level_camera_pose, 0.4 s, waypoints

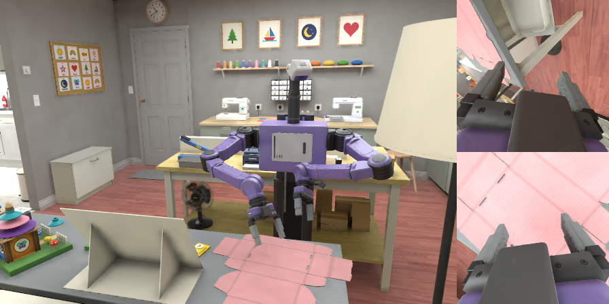R 140 617 1110, 27 81 -52, -89 0 -46, 94. L 322 642 1352, -7 77 -63, 64 52 56, 94. Base. Camera 1465, -1 25 97, 100 2 0
R535654528527581448411500454094 L581660588493577437564552556094 B500500500

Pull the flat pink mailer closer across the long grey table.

L579653579480564426516577562094
